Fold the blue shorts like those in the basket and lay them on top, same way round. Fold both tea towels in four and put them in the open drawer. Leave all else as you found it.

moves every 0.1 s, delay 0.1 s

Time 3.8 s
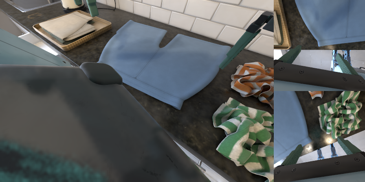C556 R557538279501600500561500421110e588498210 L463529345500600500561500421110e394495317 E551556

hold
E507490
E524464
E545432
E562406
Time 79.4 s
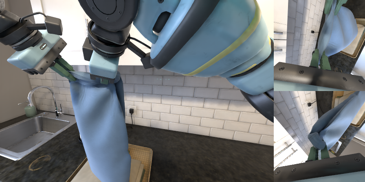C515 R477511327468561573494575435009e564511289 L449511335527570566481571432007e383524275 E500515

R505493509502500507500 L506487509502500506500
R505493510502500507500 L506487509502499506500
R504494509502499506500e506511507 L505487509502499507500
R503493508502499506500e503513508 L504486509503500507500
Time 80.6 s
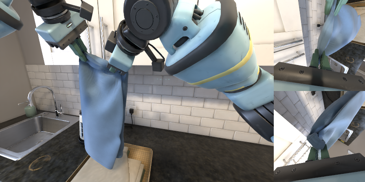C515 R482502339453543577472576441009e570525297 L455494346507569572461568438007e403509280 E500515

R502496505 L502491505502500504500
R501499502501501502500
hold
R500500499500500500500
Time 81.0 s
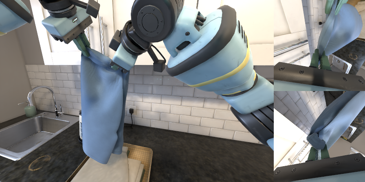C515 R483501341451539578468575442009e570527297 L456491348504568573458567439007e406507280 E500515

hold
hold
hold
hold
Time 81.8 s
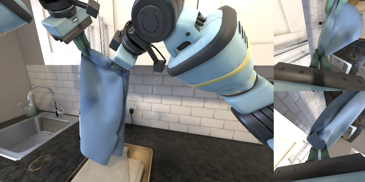C515 R483501341451540578469575442009e570527297 L456491348504568573458567439007e406507280 E500515

hold
hold
hold
hold
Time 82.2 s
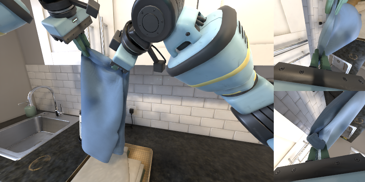C515 R483501341451540578469575442009e570527297 L456491348504568573458567439007e406507280 E500515

hold
hold
hold
hold
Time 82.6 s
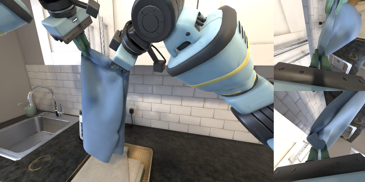C515 R483501341451540578469575442009e570527297 L456491348504568573458567439007e406507280 E500515

hold
hold
hold
hold
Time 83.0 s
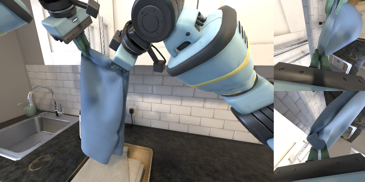C515 R483501341451540578469575442009e570527297 L456491348504568573458567439007e406507280 E500515

hold
hold
hold
hold
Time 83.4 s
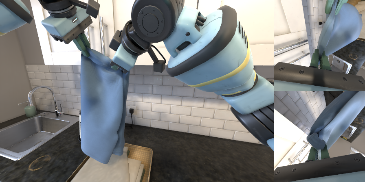C515 R483501341451540578469575442009e570527297 L456491348504568573458567439007e406507280 E500515

hold
hold
hold
hold
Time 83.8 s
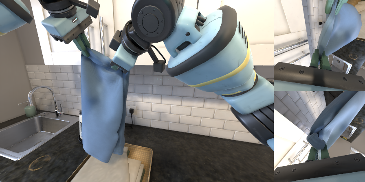C515 R483501341451540578469575442009e570527297 L456491348504568573458567439007e406507280 E500515

hold
hold
hold
hold
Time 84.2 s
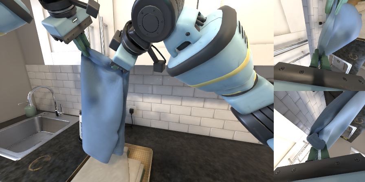C515 R483501341451540578469575442009e570527297 L456491348504568573458567439007e406507280 E500515

hold
hold
hold
hold
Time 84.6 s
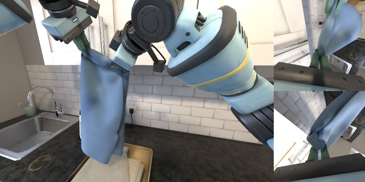C515 R483501341451540578469575442009e570527297 L456491348504568573458567439007e406507280 E500515

hold
hold
hold
hold
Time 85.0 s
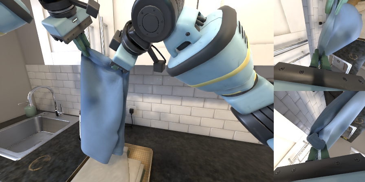C515 R483501341451540578469575442009e570527297 L456491348504568573458567439007e406507280 E500515

hold
hold
hold
hold
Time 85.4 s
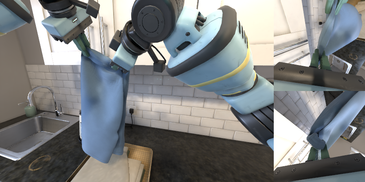C515 R483501341451540578469575442009e570527297 L456491348504568573458567439007e406507280 E500515

hold
hold
hold
R502502503501501498500 L502504503501500497500
R504504507501502496500 L504508507502500494500
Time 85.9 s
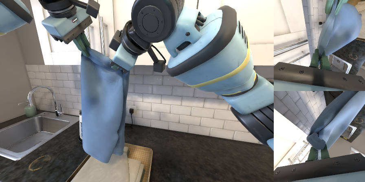C515 R483502341452540578469576443009e570527297 L456492348505568573459569440007e405508280 E500515

R504505509501503496500 L504510509502500493500
R504505509502503496500 L504509509502499493500
R504505508502502496500 L503509509502499493500
R505504508502502496500 L504509508502500493500
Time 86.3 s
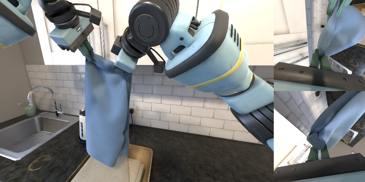C515 R485504345458542581472579445009e570527297 L458496352511565575468574441007e403512282 E500515

R505504508502502495500 L504510509502500493500
R504505508502503495500 L504510509502499492500
R504505508502503496500 L504510509502499492500
R504505508502502496500 L504509508503500493500
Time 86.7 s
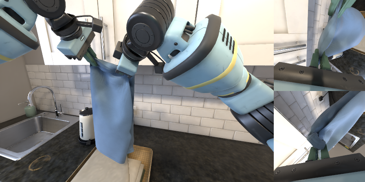C515 R487506349464542583475582448009e570527297 L460501356518561577477579443007e400517284 E500515

R505505508501502495500 L504509508503500493500
R505505508501502495500 L504509509502500493500
R504504508502502496500 L504510509502499493500e494508501
R504504508502502496500 L503510509502499493500
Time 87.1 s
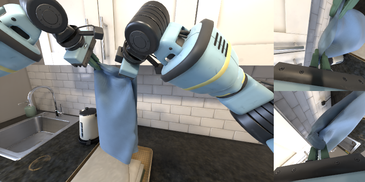C515 R489509352469544584480584449009e570527297 L462505360523557579486582445007e397522285 E500515

R504504508502502495500 L503509508502499492500
R504505508502502495500 L504509508502500492500
R504505508502503496500 L504509509502500493500
R504504508502502496500 L503508508502499493500
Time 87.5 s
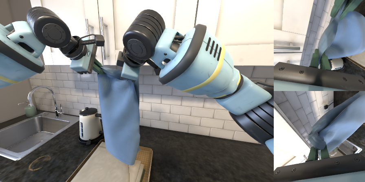C515 R491511356475544586484586452009e569527297 L463509364529552581495585447007e395527287 E500515

R503502504501501497500 L502505505
R501500501
hold
L500500499
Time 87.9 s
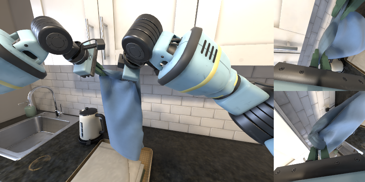C515 R491511357477544587485587452009e569527297 L464511366530550581499585448007e395528287 E500515

hold
hold
hold
hold
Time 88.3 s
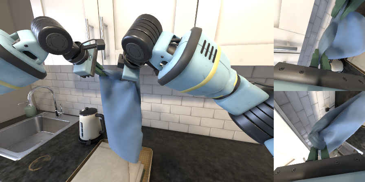C515 R491512357477544587485587452009e569527297 L464511366530550581499585448007e395528287 E500515

hold
hold
hold
hold
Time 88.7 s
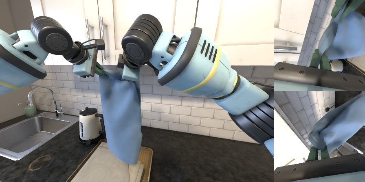C515 R491511357477544587485587452009e569527297 L464511366530550581499585448007e395528287 E500515

hold
hold
hold
hold
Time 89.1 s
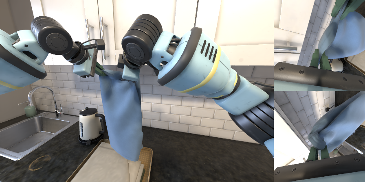C515 R491511357477544587485587452009e569527297 L464511366530550581499585448007e395528287 E500515

hold
hold
hold
hold
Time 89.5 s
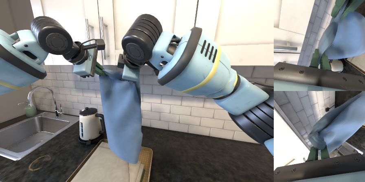C515 R491511357477544587485587452009e569527297 L464511366530550581499585448007e395528287 E500515

hold
hold
hold
hold
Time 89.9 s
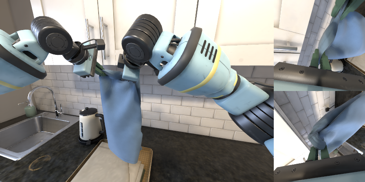C515 R491511357477544587485587452009e569527297 L464511366530550581499585448007e395528287 E500515

hold
hold
hold
hold
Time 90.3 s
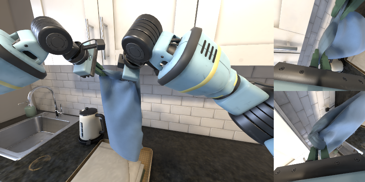C515 R491511357477544587485587452009e569527297 L464511366530550581499585448007e395528287 E500515

hold
hold
hold
hold
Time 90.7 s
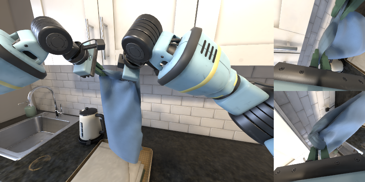C515 R491511357477544587485587452009e569527297 L464511366530550581499585448007e395528287 E500515

hold
hold
hold
hold
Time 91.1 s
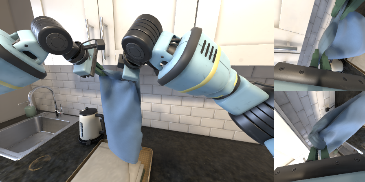C515 R491511357477544587485587452009e569527297 L464511366530550581499585448007e395528287 E500515

hold
hold
hold
hold
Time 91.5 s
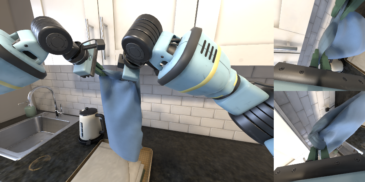C515 R491511357477544587485587452009e569527297 L464511366530550581499585448007e395528287 E500515

hold
hold
hold
hold
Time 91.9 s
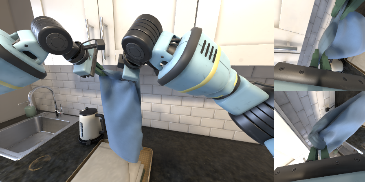C515 R491511357477544587485587452009e569527297 L464511366530550581499585448007e395528287 E500515

hold
hold
hold
hold
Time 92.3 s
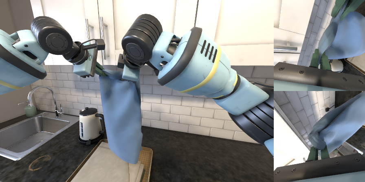C515 R491511357477544587485587452009e569527297 L464511366530550581499585448007e395528287 E500515

hold
hold
hold
hold
